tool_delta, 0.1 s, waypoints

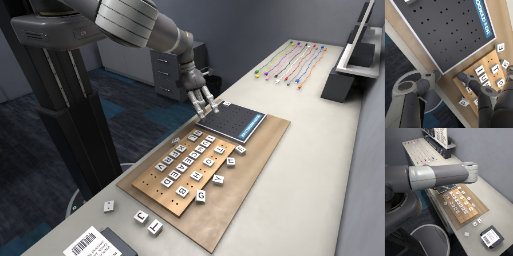R 22 498 788, 25 95 -17, 33 -25 -91, 37, tips 0 -31 176, 30 124 157, 0 29 178, -30 125 157. Camera 1373, -1 60 80, 100 2 0

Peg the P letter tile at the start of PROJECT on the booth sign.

R467515501494503512501t500499500i500500500m500500500r500499501
